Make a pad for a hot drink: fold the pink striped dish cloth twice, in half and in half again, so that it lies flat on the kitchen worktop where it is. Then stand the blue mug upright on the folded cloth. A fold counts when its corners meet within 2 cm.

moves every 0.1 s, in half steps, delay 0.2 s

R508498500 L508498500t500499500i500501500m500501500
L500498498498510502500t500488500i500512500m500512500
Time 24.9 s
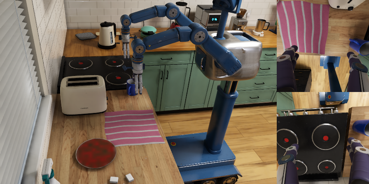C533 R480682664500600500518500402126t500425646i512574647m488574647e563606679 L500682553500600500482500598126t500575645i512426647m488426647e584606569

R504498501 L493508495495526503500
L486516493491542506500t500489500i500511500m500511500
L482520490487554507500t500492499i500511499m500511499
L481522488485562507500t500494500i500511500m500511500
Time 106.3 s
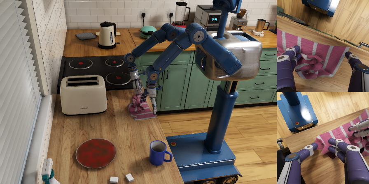C533 R508725603533590472483476404027t500478646i512522647m488522647e559633650 L521724560498600501548502412120t500569645i512432647m488432647e583606571

Rt500507498i500495499m500495499
Rt500498500i500500501m500500501
R515500505t500498500
R515506505t500497501i500501500m500501500
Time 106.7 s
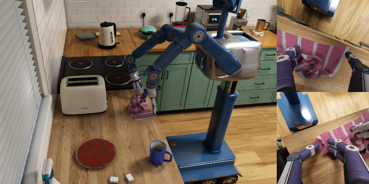C533 R508726602532590472484476404021t500482645i512519646m488519646e559634650 L521724560498600501548502412120t500569645i512432647m488432647e583606571

R515510503502500498500
R515512503
R515512503
R515500503 L504498501
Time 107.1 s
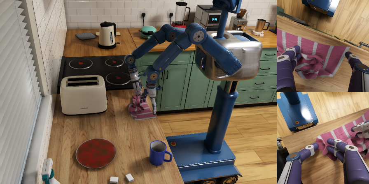C533 R508727603533590472483477404022t500480645i512519647m488519647e558634650 L521724560498600501548502412120t500569645i512432647m488432647e583606571

hold
hold
hold
hold
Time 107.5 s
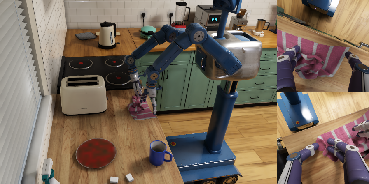C533 R508727603533591473483477404022t500480645i512519646m488519646e558635650 L521724560498600501548502412120t500569645i512432647m488432647e583606571

Rt500499500
L504498501
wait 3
R517504503505502495500t500504500i500496500m500496500
R517506503511502494500
R519508502513504493500t500505500i500496500m500496500
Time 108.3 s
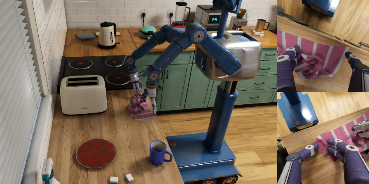C533 R508727602533591473483477404022t500480645i512519646m488519646e558636650 L521724560498600501548502412120t500569645i512432647m488432647e583606571

R522508506513504491500t500505500i500496500m500496500
R524510507513502491500t500505500i500496500m500496500
R524510509511502492500t500505500i500496500m500496500
Rt500505500i500496500m500496500
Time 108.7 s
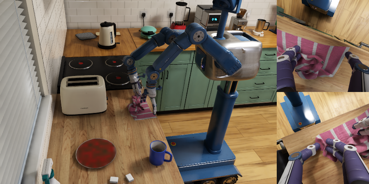C533 R507728602534591479480485403013t500485645i512515646m488515646e558640649 L521724560498600501548502412120t500569645i512432647m488432647e583606571

R531510514t500505500i500496500m500496500
R534508516t500505500i500496500m500496500
R533508514t500505500i500496500m500495500
R531506514t500505500i500495500m500495500
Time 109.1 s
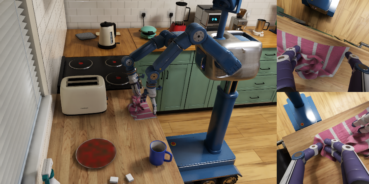C533 R506728601535592482479489403003t500491645i512511646m488511646e557644649 L521724560498600501548502412120t500569645i512432647m488432647e583606571

R531506514t500505500m500495500
R532502516i500495500m500494500
R532496518i500495500m500493499
R531490522501500496500i500494500m500492499
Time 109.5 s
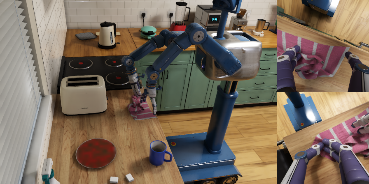C533 R506727601535592482479489403000t500495646i512506647m488508648e557642649 L521724560498600501548502412120t500569645i512432647m488432647e583606571

R531486522502500498500t500508497i500496498m500493497
R531494520t500513494i500492496m500489495
R529502514t500518491i500489494m500486493
R527508511
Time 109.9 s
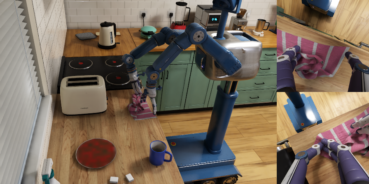C533 R507723603534592481479488403000t500495647i512503647m488507649e559636649 L521724560498600501548502412120t500569645i512432647m488432647e583606571

Ri500490495
hold
hold
hold
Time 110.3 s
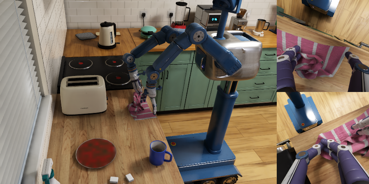C533 R507723603535592481479488403000t500496646i512502646m488507648e559636649 L521724560498600501548502412120t500569646i512432647m488432647e583606571

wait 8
L504500501
L502506502502500500500
L502510502
L502510502504500501500
L504510501
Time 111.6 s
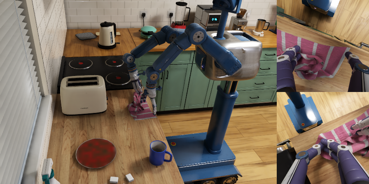C533 R508723604535592482479488403000t500496646i512502646m488507648e559636649 L521725560498600502548503412120t500569646i512432647m488432647e582606570

L504510501
L504510501
L502508502500502500500
L502510502
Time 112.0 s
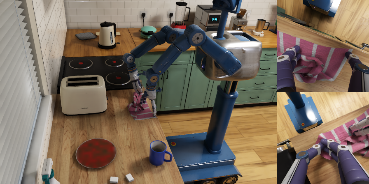C533 R508723603535592482479488403000t500496646i512502646m488507648e559636649 L521728560498600504548504412120t500569646i512432647m488432647e581608569

L504498501500500500500
hold
Lt500499500
hold
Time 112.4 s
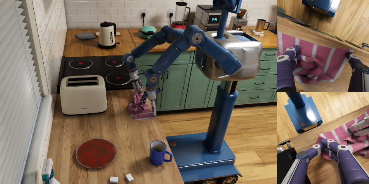C533 R508723604535592482479488403000t500496646i512502646m488507648e559636649 L521728561498600503548503412121t500570645i512432647m488432647e581609570

hold
hold
L502500502
hold
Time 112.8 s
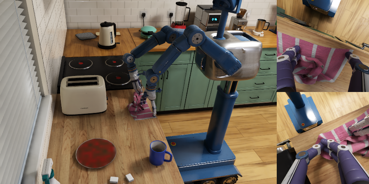C533 R508723604535592482479488403000t500496646i512502646m488507648e559636649 L521728561498600503548504412120t500569645i512432647m488432647e581609569

Lt500499501
L504500501
hold
Lt500498501
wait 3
L504504499502500502500t500498500
L504506499504500501500
L500504502504502501500
